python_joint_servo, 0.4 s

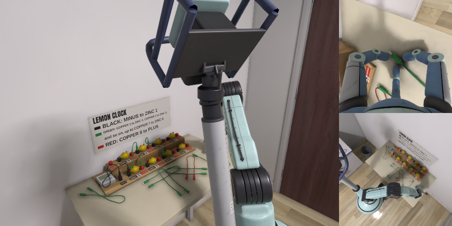R joints 46 34 102 74 26 81, 453 -389 11, 53 -10 -84, -83 15 -54, 33, tips 0 -23 133, 20 15 134, -21 14 134. Torso joints 195. Base. Camera -301 563 697, 72 -60 -34, -65 -76 -4
arm.servo_j([0.802, 0.589, 1.786, 1.295, 0.447, 1.411])
arm.gripper.move(0.033)
arm.move_thumb(0.000, -0.023, 0.133)
arm.move_index(0.020, 0.015, 0.134)
arm.move_middle(-0.021, 0.014, 0.134)
torso.move(0.195)
base.move(0.000, 0.000, 0.000)

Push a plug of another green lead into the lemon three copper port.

arm.servo_j([0.800, 0.610, 1.781, 1.322, 0.443, 1.384])
arm.gripper.move(0.027)
arm.move_thumb(0.000, -0.020, 0.133)
arm.move_index(0.018, 0.011, 0.134)
arm.move_middle(-0.017, 0.010, 0.132)
